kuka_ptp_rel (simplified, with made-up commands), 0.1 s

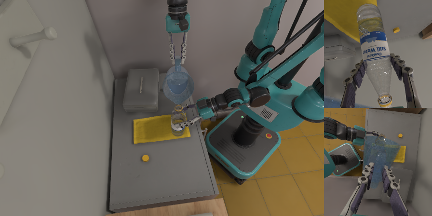R joints 22 8 81 16 85 109, 518 -299 397, 18 22 -96, 75 -66 -1, 22. L joints -32 31 147 5 27 -5, 609 -200 160, 73 -51 -45, 57 82 -1, 62. Torso joints 119. Camera 921 115 868, -34 -47 -81, -76 65 -6

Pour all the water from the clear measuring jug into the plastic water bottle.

R: GRIP(0.5)
L: GRIP(60.8)
